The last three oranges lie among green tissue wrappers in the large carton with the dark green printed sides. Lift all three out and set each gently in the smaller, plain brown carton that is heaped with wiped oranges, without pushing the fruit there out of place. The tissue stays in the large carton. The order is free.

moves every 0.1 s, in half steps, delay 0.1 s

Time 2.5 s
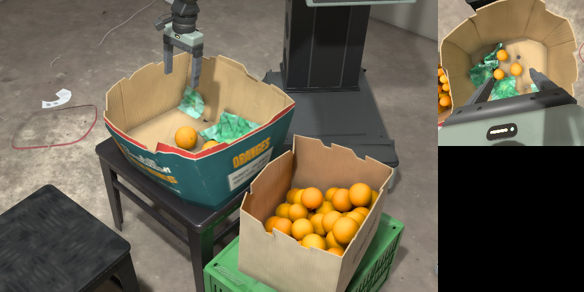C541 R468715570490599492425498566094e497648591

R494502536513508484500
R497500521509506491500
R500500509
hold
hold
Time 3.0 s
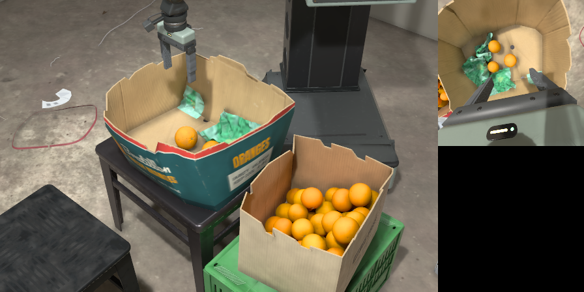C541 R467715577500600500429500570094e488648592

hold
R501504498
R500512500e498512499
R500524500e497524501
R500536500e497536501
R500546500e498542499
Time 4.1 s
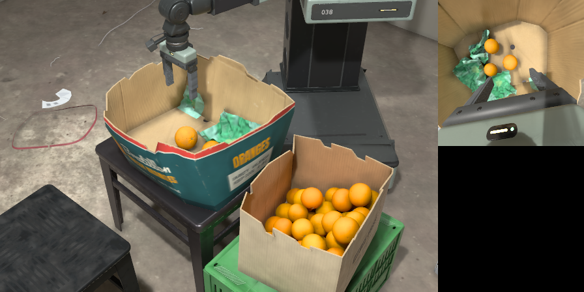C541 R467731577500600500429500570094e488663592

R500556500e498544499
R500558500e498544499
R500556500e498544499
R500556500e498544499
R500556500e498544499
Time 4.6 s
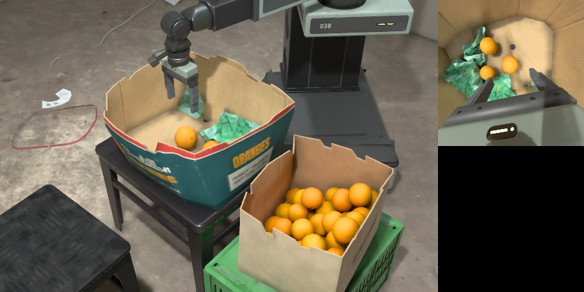C541 R467744577500600500429500570094e488676592

R501556498e498544499
R501556498e498544499
R500554500e497544501
R500550500e497544501
R500540500e497540501
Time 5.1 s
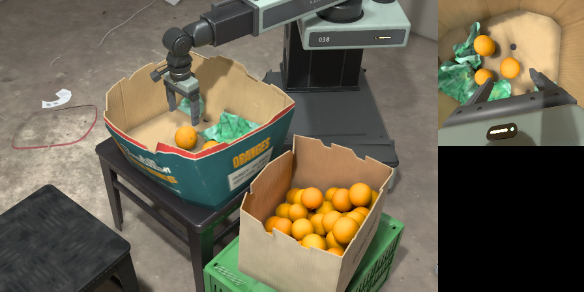C541 R467756577500600500429500570094e488688591

R500526500e497526501
hold
hold
hold
R500504500
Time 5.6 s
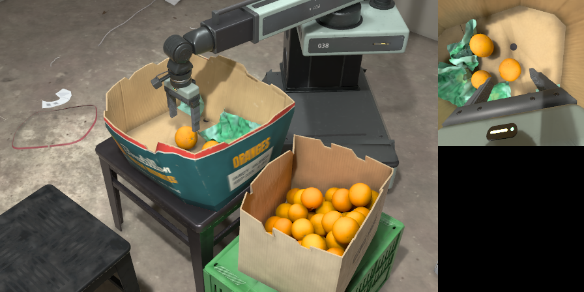C541 R467761577500600500429500570094e488694591

R500518500e497518501
R500534500e497534501
R500548500e497542501
R500556500e497544501
R500558500e497544501
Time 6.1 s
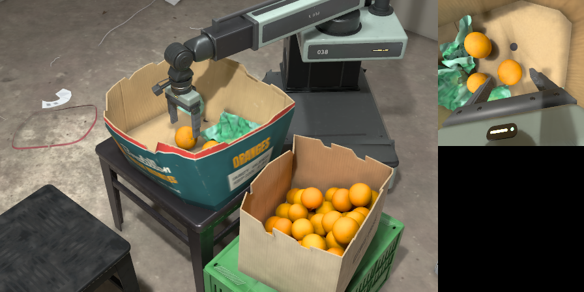C541 R467769577500600500429500570094e488700592

R500556500e498544499
R500552500e498544499
R500538500e498538499
hold
hold
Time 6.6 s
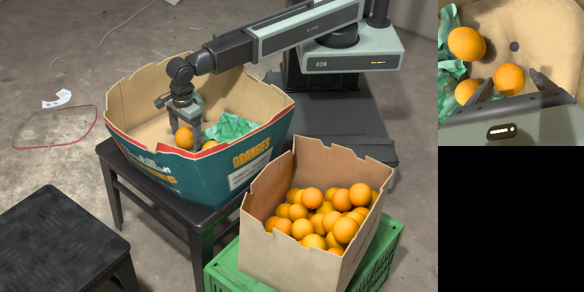C541 R467780577500600500429500570094e488712592

R500498500
hold
hold
R500500500500500500472
hold
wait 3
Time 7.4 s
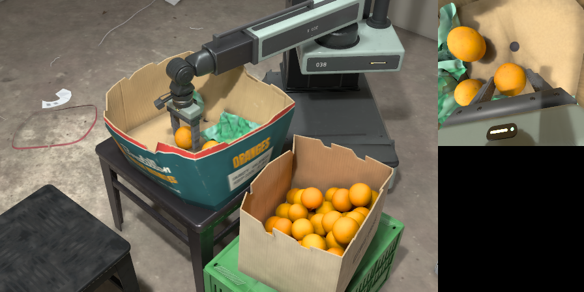C541 R467780577500600500429500570075e488713592

hold
hold
R500500500500500500492
hold
R500500500500500500504
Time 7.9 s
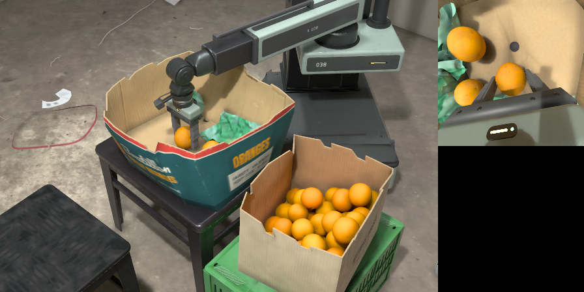C541 R467780577500600500429500570071e488713592

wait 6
R500498500
R500494500
R500484500e500484500
R500472500e500474500
R500462500e500462500
R500452500e500458500
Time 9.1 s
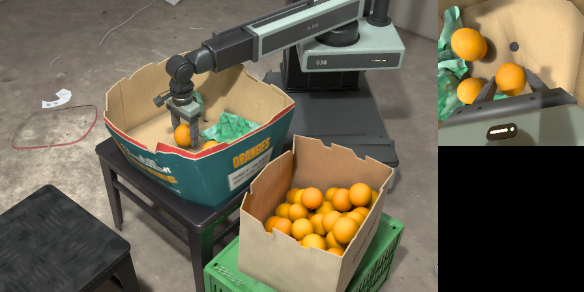C541 R467777577500600500429500570072e488710591

R500444500e500456500
R500440500e500456500
R500442500e499456502
R500440500e499456502
R500442500e500456500
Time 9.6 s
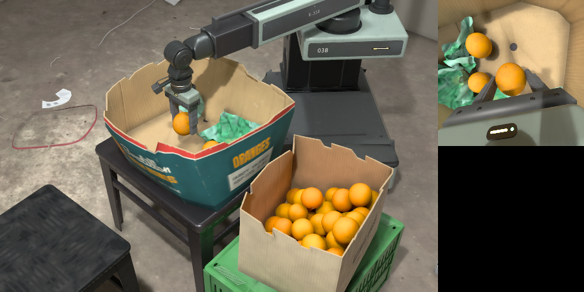C541 R467764577500600500429500570072e488697591

R501440498e500456500
R501440498e500456500
R500440500e499456502
R500442500e499456502
R500440500e499456502
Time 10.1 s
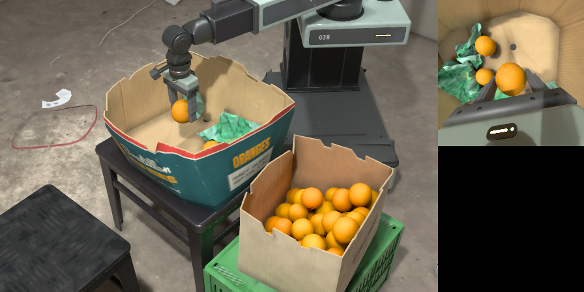C541 R467752577500600500429500570072e488685591

R500442500e499456502
R500440500e499456502
R500442500e499456502
R500442500e499456502
R500440500e499456502
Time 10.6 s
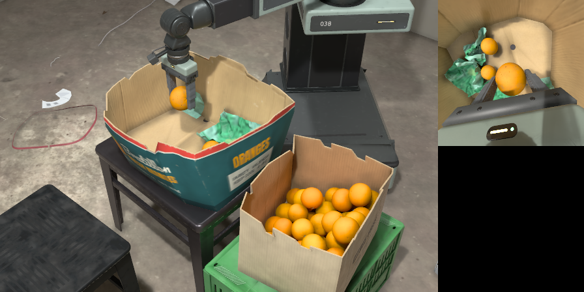C541 R467739577500600500429500570072e488672591

R500442500e499456502
R500446500e499456502
R500456500e499458502
R502470501e499472502
R502486501
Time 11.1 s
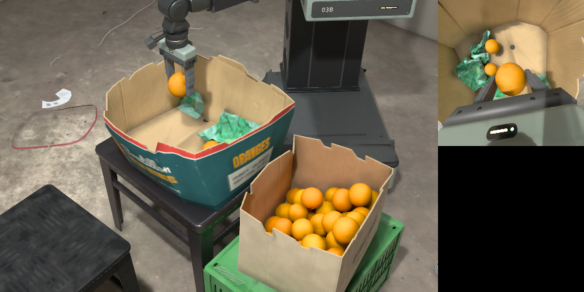C541 R467727577500600500429500570072e488660591

R500498500
hold
hold
hold
R505500487495502504500
R508498473492504510500
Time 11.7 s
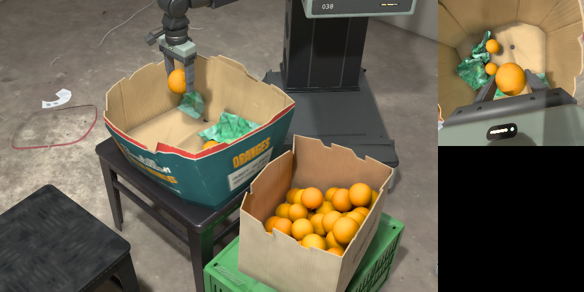C541 R467725577499600500429500570072e488658591

R514496458488506514500
R518494443483510518500
R525490431478512520500
R531484423474512522500
R536478419470514520500
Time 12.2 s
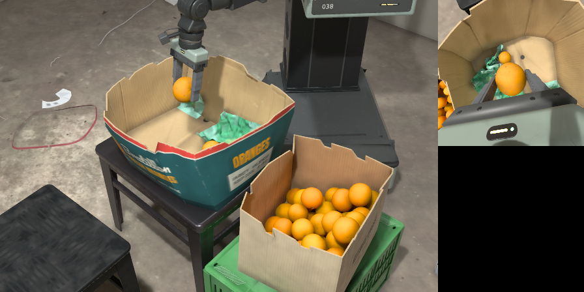C541 R472724562483598486435500576072e500658588

R540476415470514517500
R545474411470512513500
R551470409469512510500
R555470409470512504500
R560474410471512498500
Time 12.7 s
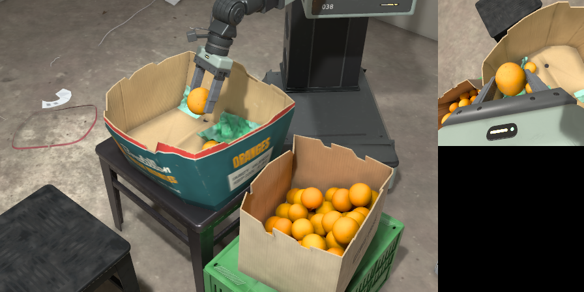C541 R484717538467588464445513582072e521659582

R565480412476510494500
R571486418480510491500
R577492424484510489500
R580496426485510485500
R583500429489510483500
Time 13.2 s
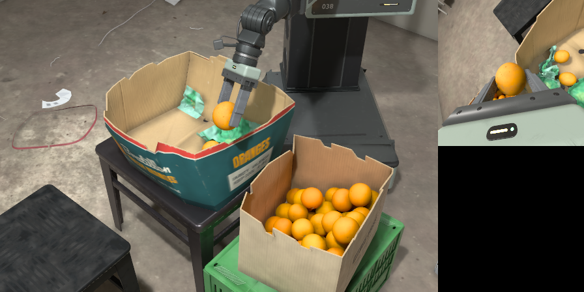C541 R503713516469582452456532584072e535658571

R584500432489510483500
R586500436489510483500
R589500439492510482500
R590500440492510482500
R591498443492508482500
